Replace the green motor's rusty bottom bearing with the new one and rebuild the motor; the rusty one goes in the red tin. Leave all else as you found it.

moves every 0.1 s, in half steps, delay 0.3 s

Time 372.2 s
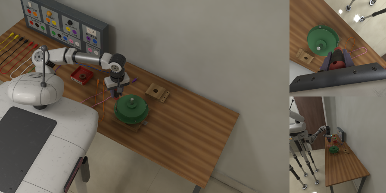C552 R490843517500600501405500469033e404804534

R500510502500628500500e498508502
R500508502500628500500e498506502
R500508502500626500500e496500498
R500508502500626500500e496504500
R500508502500626500500e498508502
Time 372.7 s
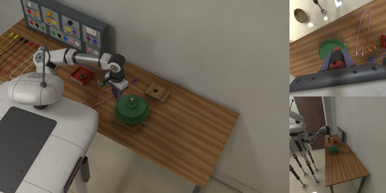C552 R490843517500600501430500572033e404807535

R500508502498626500500e496502500
R500508502498628500500e496502500
R500508502498628500500e498508502
R502508500500626500500e500506502
R502508500500626500500e498502500
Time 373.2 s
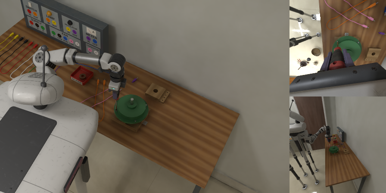C552 R489843517500600500533500594033e404807535

R502508500498628500500e500508504
R502508500498628500500e500506502
R502508500498626500500e498500500
R500508500498618500500e500510504
R500508500498578500500e502514506
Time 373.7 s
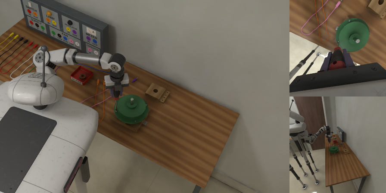C552 R490844518500600500599500512033e404808535

Re502510504
hold
hold
R500498498500506500500
R500492498498500500500
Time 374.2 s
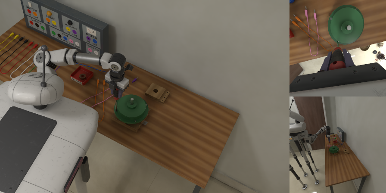C552 R490844518500600500585500448033e405808536

R500490500498456500500
R498494500500408500500
R498498500500382500500
R498500500500376500500e485460476
R500498500500374500500e494480488
R500500500500376500500e498496498
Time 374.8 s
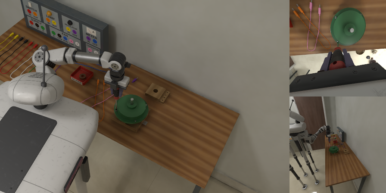C552 R490842518500600500597500476033e403804533

R500500498500376500500e498496498
R498500498500376500500e498502500
R500500498500374500500e500506504
R500500500500374500500e500500500
R500500500500376500500e500498498
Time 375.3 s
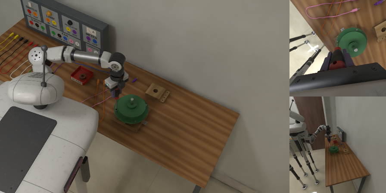C552 R490842517500600500565500576033e401798530

R500498498500376500500e500500500
R502498498500374500500e502502502
R502500500500374500500e504504504
R502502500500376500500e500498500
R502500500500376500500e500496500
